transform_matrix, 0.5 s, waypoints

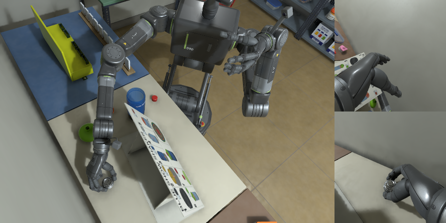R 810 -208 809, 27 51 -82, 89 -46 1, 38, tips 15 17 125, 24 68 126, 6 73 125, -9 40 66, -21 39 59. L 467 65 1296, 28 -96 9, -96 -28 -2, 96, tips 15 12 123, 21 -106 124, 4 -106 125, -13 -107 122, -28 -104 102. Base. Camera 1007 -27 1723, -54 -4 -84, -24 96 11
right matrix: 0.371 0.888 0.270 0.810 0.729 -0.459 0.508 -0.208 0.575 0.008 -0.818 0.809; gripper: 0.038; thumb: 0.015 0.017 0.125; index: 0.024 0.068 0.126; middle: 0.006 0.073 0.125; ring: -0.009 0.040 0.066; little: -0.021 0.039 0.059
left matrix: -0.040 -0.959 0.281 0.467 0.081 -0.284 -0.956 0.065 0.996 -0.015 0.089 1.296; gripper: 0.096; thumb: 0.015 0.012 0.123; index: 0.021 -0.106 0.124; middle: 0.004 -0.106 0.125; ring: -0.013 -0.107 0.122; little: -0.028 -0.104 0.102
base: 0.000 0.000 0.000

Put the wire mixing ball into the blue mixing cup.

right gripper: 0.021; thumb: 0.015 0.027 0.123; index: 0.023 0.065 0.124; middle: 0.006 0.067 0.124; ring: -0.009 0.040 0.061; little: -0.021 0.039 0.055
left matrix: -0.041 -0.959 0.281 0.466 0.082 -0.284 -0.955 0.066 0.996 -0.017 0.090 1.297
